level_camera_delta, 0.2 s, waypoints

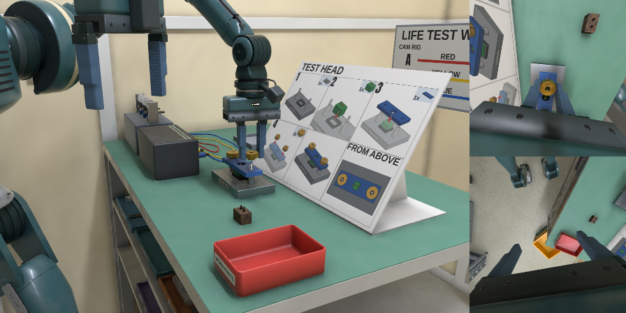R -137 70 525, 0 100 0, 46 0 89, 110. L 33 238 825, 0 100 0, -96 0 -29, 28. Base. Camera 1178, 0 29 96, 100 1 0

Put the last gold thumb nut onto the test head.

R500500500 L500504502501493500472
